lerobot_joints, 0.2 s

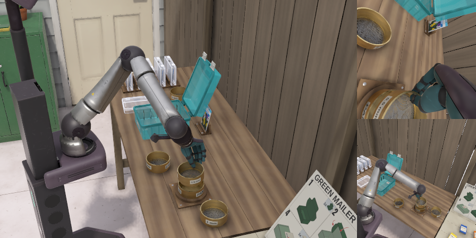R joints 9 45 -67 99 -104 -81 29, 403 -334 109, 13 -30 -94, 69 71 -14, 0, tips 14 40 124, 17 52 125, 4 51 125, -12 46 121, -28 49 109. Torso joints 645. Base. Camera -308 -1398 1117, 44 72 -53, 86 -51 0
{"j1.pos": 8.9, "j2.pos": 44.6, "j3.pos": -67.2, "j4.pos": 99.5, "j5.pos": -103.7, "j6.pos": -80.9, "j7.pos": 29.0, "grip.pos": 0, "thumb_x.pos": 14.1, "thumb_y.pos": 39.8, "thumb_z.pos": 123.7, "index_x.pos": 16.6, "index_y.pos": 52.0, "index_z.pos": 125.5, "middle_x.pos": 4.2, "middle_y.pos": 51.1, "middle_z.pos": 124.7, "ring_x.pos": -11.8, "ring_y.pos": 45.7, "ring_z.pos": 120.8, "little_x.pos": -27.6, "little_y.pos": 49.1, "little_z.pos": 109.0, "t1.pos": 645.1, "forward.pos": 0.0, "left.pos": 0.0, "turn_left.pos": 0.0}

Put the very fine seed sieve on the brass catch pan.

{"j1.pos": 8.8, "j2.pos": 44.7, "j3.pos": -67.3, "j4.pos": 99.3, "j5.pos": -103.9, "j6.pos": -80.9, "j7.pos": 29.3, "grip.pos": 0, "thumb_x.pos": 16.6, "thumb_y.pos": 60.4, "thumb_z.pos": 114.8, "index_x.pos": 19.4, "index_y.pos": 36.4, "index_z.pos": 118.7, "middle_x.pos": 4.1, "middle_y.pos": 47.4, "middle_z.pos": 122.9, "ring_x.pos": -11.8, "ring_y.pos": 44.0, "ring_z.pos": 120.7, "little_x.pos": -27.1, "little_y.pos": 48.8, "little_z.pos": 108.9, "t1.pos": 645.1, "forward.pos": 0.0, "left.pos": 0.0, "turn_left.pos": 0.0}
